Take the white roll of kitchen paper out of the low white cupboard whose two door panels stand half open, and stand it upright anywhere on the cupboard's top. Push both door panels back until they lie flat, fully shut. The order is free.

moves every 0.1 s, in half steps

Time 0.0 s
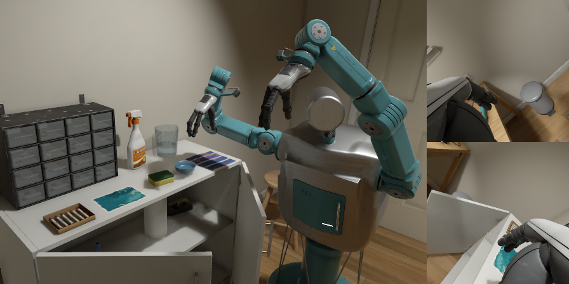C520 R491592545500600500434500425096t515488623i521606624m504606625e502600608 L539550444500600500566500575096t515512623i521394624m504394625e610548455

hold
Rt500499499i500502499
Rt500492497i500509496m500505498
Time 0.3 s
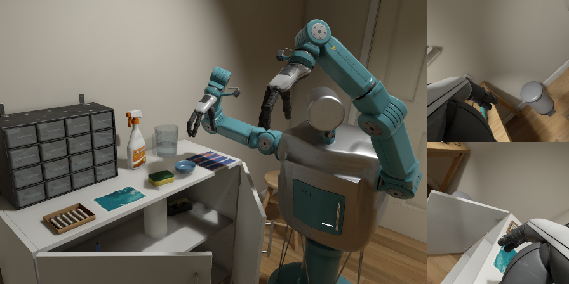C520 R491592545500600500434500425096t515488623i521606624m504606625e502600608 L539550444500600500566500575096t515512623i521394624m504394625e610548455

Rt499485492i500518490m500514492
Rt500480488i500521486m500516489
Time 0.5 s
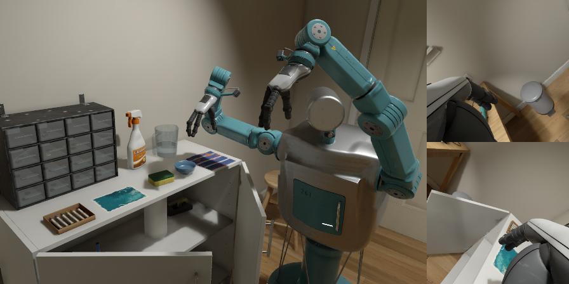C520 R491592545500600500434500425096t515481620i521612622m504612623e502600608 L539550444500600500566500575096t515512623i521394624m504394625e610548455

Rt500483487i500516488m500515488
Rt499491491i500510490m500509492
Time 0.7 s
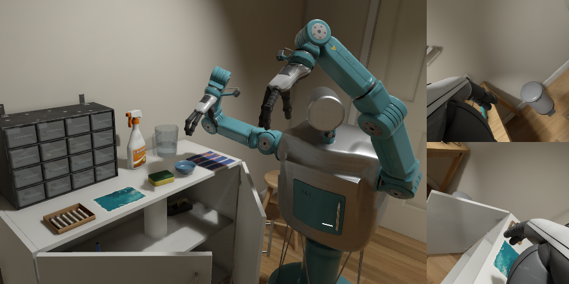C520 R491592545500600500434500425096t515468612i521625613m504622615e502600608 L539550444500600500566500575096t515512623i521394624m504394625e610548455

Rt500496495i500505494m500508493
Rm500505496
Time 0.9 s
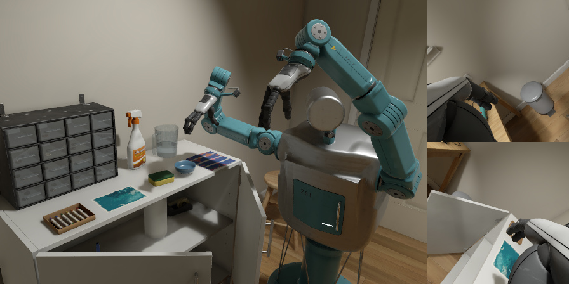C520 R491592545500600500434500425096t514465608i521629608m504627610e502600608 L539550444500600500566500575096t515512623i521394624m504394625e610548455

Rt501499499
hold
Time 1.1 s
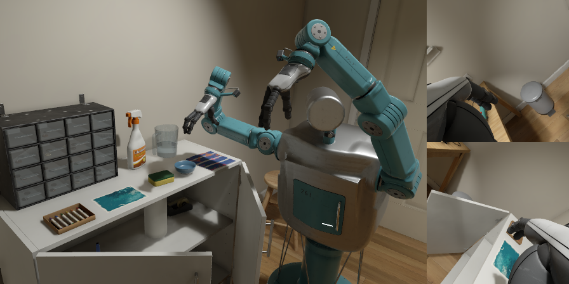C520 R491592545500600500434500425096t515464607i521630607m504630608e502600608 L539550444500600500566500575096t515512623i521394624m504394625e610548455

R498494499496498502500
R494486499494498506500
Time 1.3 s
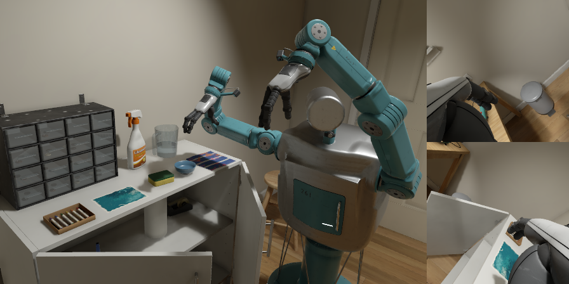C520 R491591545500600499435499424096t515464607i521630607m504630608e502600608 L539550444500600500566500575096t515512623i521394624m504394625e610548455

R489476498489496510500
R485466498486494515500
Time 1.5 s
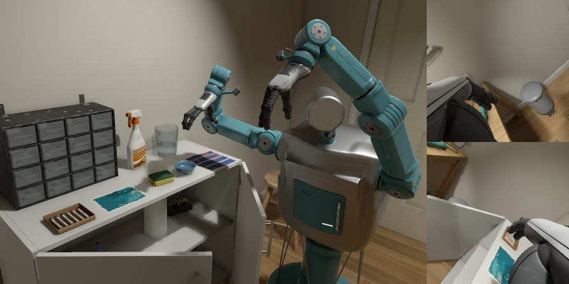C520 R489588545495600494436492423096t515464607i521630607m504630608e502600608 L539550444500600500566500575096t515512623i521394624m504394625e610548455

R482456498480494521500
R478446501475492525500
